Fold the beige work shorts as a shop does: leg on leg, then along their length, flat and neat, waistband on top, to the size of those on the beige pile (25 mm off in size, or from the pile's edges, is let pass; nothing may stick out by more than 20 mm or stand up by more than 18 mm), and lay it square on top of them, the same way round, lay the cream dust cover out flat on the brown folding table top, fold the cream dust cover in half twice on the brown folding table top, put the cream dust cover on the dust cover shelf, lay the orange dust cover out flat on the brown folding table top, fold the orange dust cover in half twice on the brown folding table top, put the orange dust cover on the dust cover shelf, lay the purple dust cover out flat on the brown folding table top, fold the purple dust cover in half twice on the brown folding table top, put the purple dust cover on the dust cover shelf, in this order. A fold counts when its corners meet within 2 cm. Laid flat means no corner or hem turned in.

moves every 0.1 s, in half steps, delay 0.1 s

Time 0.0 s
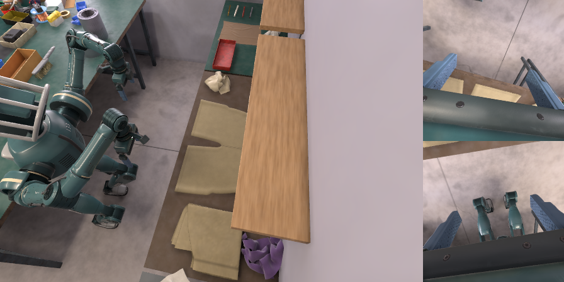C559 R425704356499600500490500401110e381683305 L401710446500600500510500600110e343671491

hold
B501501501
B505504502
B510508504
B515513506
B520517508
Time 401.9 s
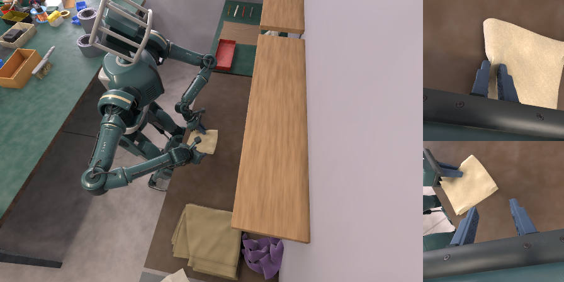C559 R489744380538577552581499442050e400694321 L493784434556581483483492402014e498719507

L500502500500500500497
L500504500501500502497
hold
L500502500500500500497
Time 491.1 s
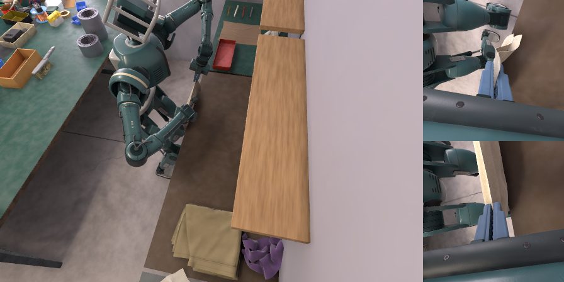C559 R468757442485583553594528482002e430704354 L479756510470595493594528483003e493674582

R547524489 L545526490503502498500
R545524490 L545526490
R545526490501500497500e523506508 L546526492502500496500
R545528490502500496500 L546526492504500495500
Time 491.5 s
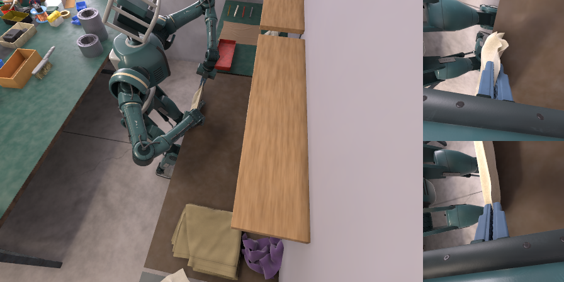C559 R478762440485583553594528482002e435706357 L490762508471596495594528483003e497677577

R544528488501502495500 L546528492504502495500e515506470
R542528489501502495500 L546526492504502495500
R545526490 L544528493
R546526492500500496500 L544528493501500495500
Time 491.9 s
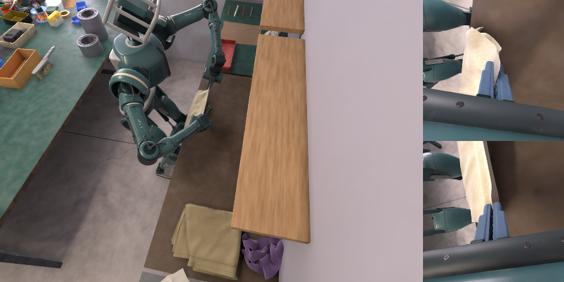C559 R487768438489583555595525482002e440709359 L500768506474596499595526483003e500680571

R546528492499500494500 L546528492500500493500
R545528490499500494500 L545526490499500494500
R545528490499500494500 L545528490499500494500
R543528491499502494500 L546528492499500494500e509514479
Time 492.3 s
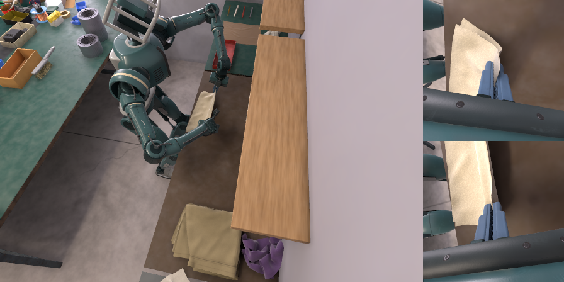C559 R498774436491583555596521482002e445712362 L509774504477597499596522483003e502684567

R545528490499502494500 L546528492498500492500e509514479
R545524490498500492500 L545526490499500491500e506512483
R542522492498500492500 L541524490499500491500e507514480
R535518493498500492500 L535522493498500492500
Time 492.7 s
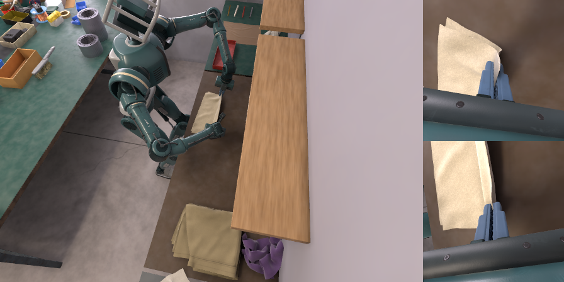C559 R507780435496584554597516482002e449715366 L519780502483598498597517483003e504687562

R527512494499500494500 L528516496
R518510494500500496500 L517512497500500496500
R511504498 L509508499
R504502500 L504504500499500498505
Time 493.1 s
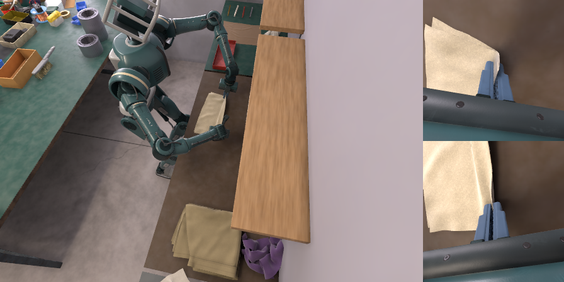C559 R512783434499584554598513482003e451716368 L524783501486599498598513482004e505689561

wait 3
R500500500
hold
hold
R502500499500500500519 L500500500500500500518
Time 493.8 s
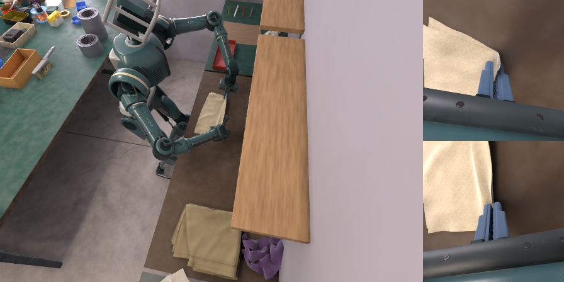C559 R513783434499584554598512482003e451716368 L525783501486599497598513482004e505689561

R502498499 L502500499
R503496498 L503500498
R503496498499502498500 L503500498
L503498498
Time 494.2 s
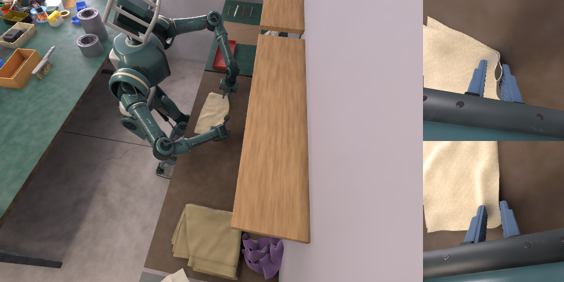C559 R513782433500585553598512481022e451716367 L525783501486599497598513482022e505690561

R502498499500500500500
hold
hold
hold
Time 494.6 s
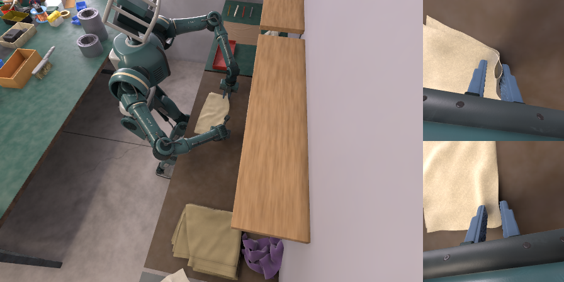C559 R514782433500585553598512481022e451716367 L525783501486599497598513482022e505690560

R509500499499500498500 L511500498498500497500
R520496498498500497500 L523496496499500494500
R528486496493498492500 L529488495499500491500
R529476495487498489500 L531476494497500488500
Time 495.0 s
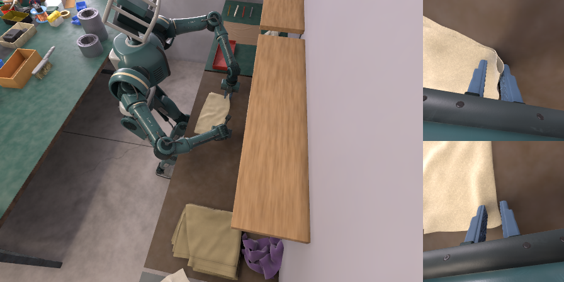C559 R517781433502586551598509482022e453715368 L529782501491599497598509482022e505689560

R521462497484500488500e515468498 L522464494496500486500
R509456499482500489500 L511456498496500486500e494462510
R494456501480500493500 L494456501500500488500
R480462505478500499500 L479462503502500492500
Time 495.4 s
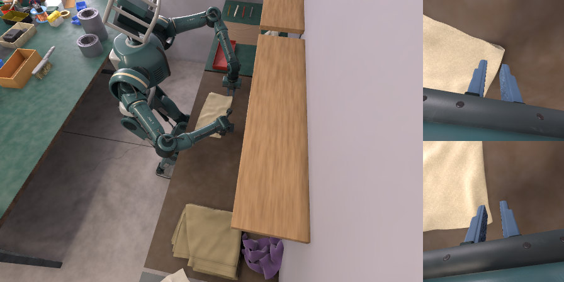C559 R519772432509591540598499482022e455708367 L532773500501600495598499482022e504682562

R470466508478500499500 L468468505503500494500
R464468509481500499500 L465470507504500495500
R459472510483500498500 L460472507502500496500
R458476511484500500500 L457474506502500496500
